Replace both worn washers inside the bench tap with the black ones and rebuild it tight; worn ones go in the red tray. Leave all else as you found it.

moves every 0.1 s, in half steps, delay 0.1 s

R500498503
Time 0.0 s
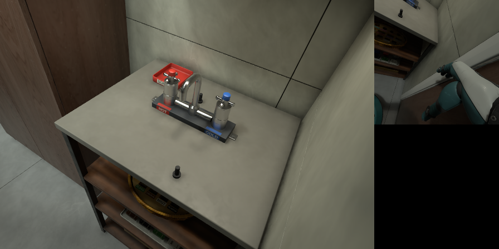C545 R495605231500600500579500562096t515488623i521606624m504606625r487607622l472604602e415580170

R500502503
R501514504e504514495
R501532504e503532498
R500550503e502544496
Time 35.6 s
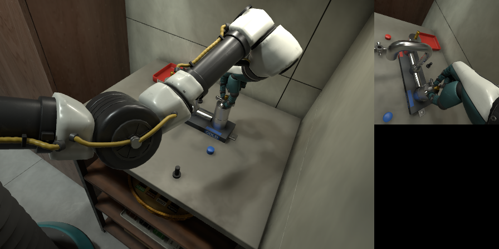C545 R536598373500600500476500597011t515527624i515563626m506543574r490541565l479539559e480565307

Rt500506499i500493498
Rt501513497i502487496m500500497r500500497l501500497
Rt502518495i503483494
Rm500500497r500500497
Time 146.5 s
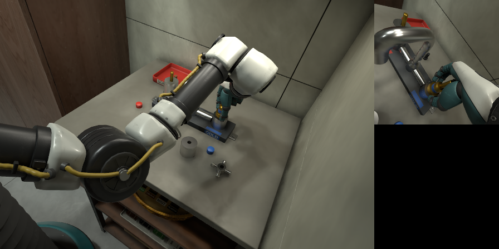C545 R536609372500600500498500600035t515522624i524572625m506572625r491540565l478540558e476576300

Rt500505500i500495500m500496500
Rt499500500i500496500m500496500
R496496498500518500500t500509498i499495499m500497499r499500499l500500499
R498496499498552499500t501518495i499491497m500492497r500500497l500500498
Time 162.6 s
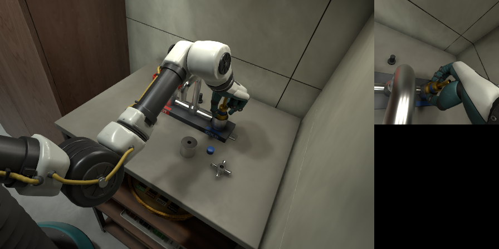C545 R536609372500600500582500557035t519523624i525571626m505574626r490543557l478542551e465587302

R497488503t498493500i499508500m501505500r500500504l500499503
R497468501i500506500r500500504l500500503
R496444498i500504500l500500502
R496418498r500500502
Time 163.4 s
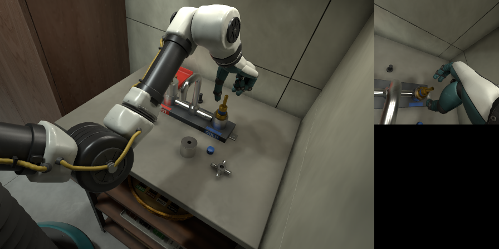C545 R536589372500600500581500558053t515513624i524581626m506581626r490541565l478540558e469581306

R495478454498450499500l500499501
R484512433500442500500
R472536426500440500500
R460554429499442502500
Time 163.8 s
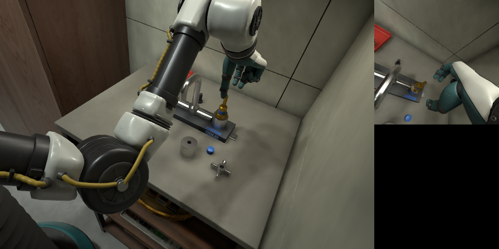C545 R535584364501600500559500581053t515513624i524581626m506581626r490540566l478539560e478577291

R450562442501446503500
R440566453501448503500
R435568464501450503500
R434570472501448503500
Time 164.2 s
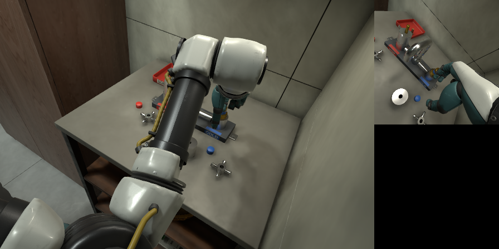C545 R527596351501600499524500597053t515513624i524581626m506581626r490540566l478539560e483571262

R440564482502446501500
R454552490500448500500
R470534497500458500500
R484514501499476502500
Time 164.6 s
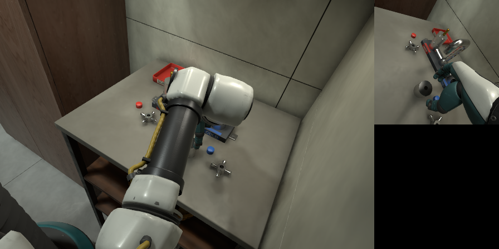C545 R515610347501600500487500599053t515513624i524581626m506581626r490540566l478539560e482568253

hold
R498496499500500500500
hold
hold
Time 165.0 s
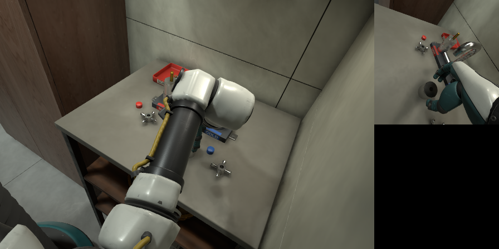C545 R513612347500600500476500597053t515513624i524581626m506581626r490540566l478539560e481571255

hold
hold
R499498502
hold
R499498502
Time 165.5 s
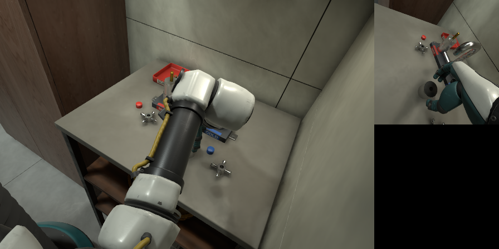C545 R513612347500600500476500597053t515513624i524581626m506581626r490540566l478539560e481571255

hold
hold
R496510500
R493524501t500505500i500495500m500495500
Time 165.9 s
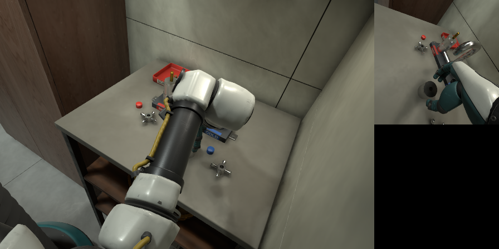C545 R514612347500600500476500597053t515513624i524581626m506581626r490540566l478539560e481571256

R493530501
R495526502t499505500i500495500m500495500
R497514501500500500500t499504500i500494500m500494500
Rt500504500i500494500m500494500
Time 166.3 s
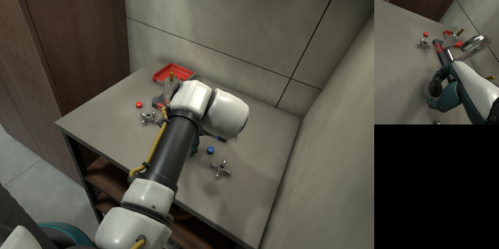C545 R513618347500600500477500597043t515518624i524576626m506576626r490540566l478539560e479575257

Rt500504500i500494500m500494500
Ri500498499m500499499
Rt501511498i499496499m500497498r500500498l501501498
Rt501517496i499493498m500494497r500500497
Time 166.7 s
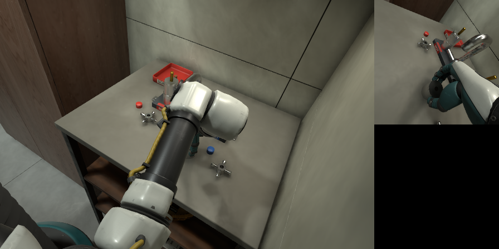C545 R513619347500600500476500597039t515518625i524572626m506572626r490540566l478539560e479576257

Rt502518496i499492498m500492498r500500497l501501497
Rt501517496i499490498m500491498r500500497
Rr500500497l501500498
R498484499r500500497l500500498
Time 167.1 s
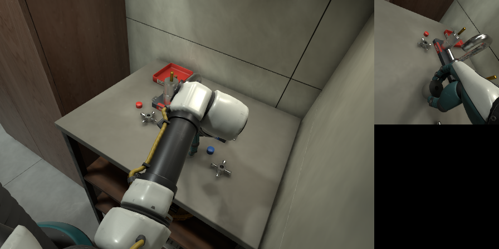C545 R513619347500600500476500597036t515520624i524572625m506572625r490540562l479540556e479576257

R498464499r500500497l500500498
R508440501
R523422502r500501497l500501498
R541414507
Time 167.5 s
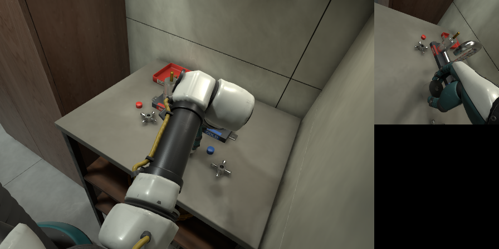C545 R514611348500600500476500597036t515520624i524572625m506572625r490540559l479540554e481572256

R552416515
R558420527r500501499l500501498
R559426535
R553430548
